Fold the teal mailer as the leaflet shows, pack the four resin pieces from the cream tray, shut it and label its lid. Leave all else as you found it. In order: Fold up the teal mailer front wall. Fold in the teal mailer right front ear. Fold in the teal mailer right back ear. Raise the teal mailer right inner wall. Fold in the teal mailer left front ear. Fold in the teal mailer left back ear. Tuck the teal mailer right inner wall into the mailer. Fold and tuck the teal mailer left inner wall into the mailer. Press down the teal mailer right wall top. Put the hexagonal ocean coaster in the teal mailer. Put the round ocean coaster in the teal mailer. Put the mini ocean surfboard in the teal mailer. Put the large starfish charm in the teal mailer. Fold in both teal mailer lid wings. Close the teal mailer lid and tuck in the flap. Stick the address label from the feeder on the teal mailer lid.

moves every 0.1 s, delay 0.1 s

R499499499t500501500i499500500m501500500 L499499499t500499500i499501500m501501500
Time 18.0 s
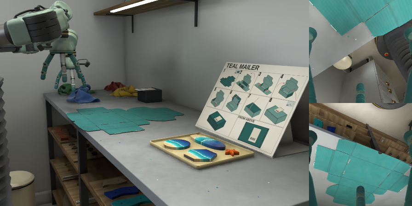C510 R409529558500600500466500594142t500418647i571541647m429541647e414485490 L394550649500600500535500406142t500582647i571459647m429459647e332497681

R493508494500498500500t500509500i492496500m508496500 L501497496500492500500t500491500i492505500m508505500
R483522488500495500500t500512500i490494500m510494500 L505494492500479500500t500488500i490506500m510506500
R474536481500492500500t500511500i491494500m509494500 L509492488500467500500t500489500i490505500m510505500
R469543477500490500500t500508499i491495499m509495499 L512490486500460500500t500492500i490505500m509505500
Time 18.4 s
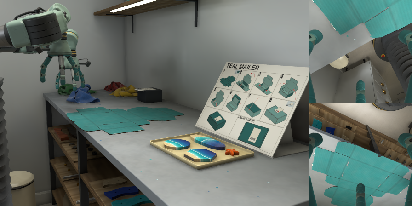C510 R405534556500600500462500592125t500430647i561535647m439535647e415489488 L396549647500600500550500413125t500570647i561465647m439465647e334497680

R468545475500489500500t500506500i491495500m509495500 L513490486500458500500t500494500i490505500m510506500
R467545475500489500500t500505500i491495500m509495500 L512490486500457500500t500495500i491506500m510506500
R473536480500491500500t500506500i490494500m510494500 L512490486500457500500t500495500i491506500m510506500
R482522488t500507500i490494500m510494500 L512491486500457500500t500493500i490506500m510506500
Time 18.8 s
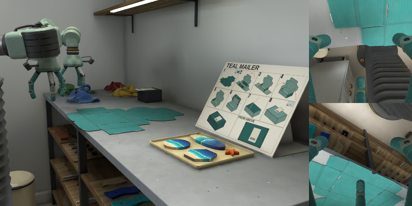C510 R396549548500600500451500587104t500437647i550529647m450529647e415499482 L400546643500600500584500446103t500563647i550471647m450471647e339498676

R491508495t500508500i490494500m510494500 L512490486500457500500t500492500i490506500m510506500
Rt500508500i490494500m510494500 L512491486500458500500t500491500i496502500m504502500e519506486
Rt500508500i490494500m510494500 L512490486501458500500t500492500i496502500m504502500e518506486
Rt500508500i490494500m510494500 L511491485501458500500t500492500
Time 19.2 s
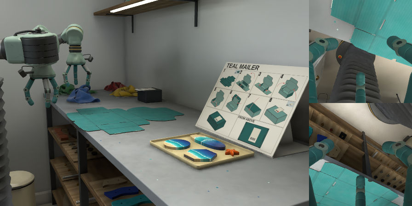C510 R394551547500600500450500586078t500447647i538522647m462522647e415501481 L404543639500600500599500490084t500553647i542476647m458476647e344499673

Rt500508500i489494500m511494500 L511490485500457500500t500503500
Rt500511500i489494500m511494500 L511490486500457500500t500492499i485509497m515509497e516498486
Rt500512500i489494500m511494500 L512490486500457500500t500496500i499500500m501500500e515497486
Rt500512500i489494500m511494500 L512490487500457500500t500487498i488507497m512507497e516492485
